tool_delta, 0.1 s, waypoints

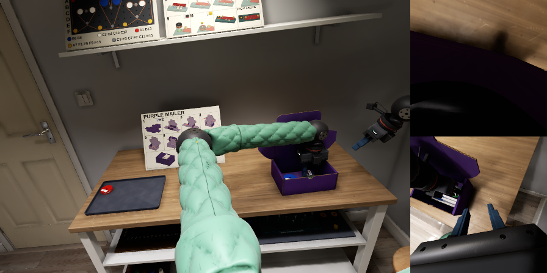R 553 505 786, -34 85 41, 82 6 57, 40. L 387 644 821, 0 100 6, 100 0 6, 41. Base. Camera 675, -5 45 89, 99 11 0

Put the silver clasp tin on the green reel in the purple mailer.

R500500500500500500500 L500500501500500500511 B500500500
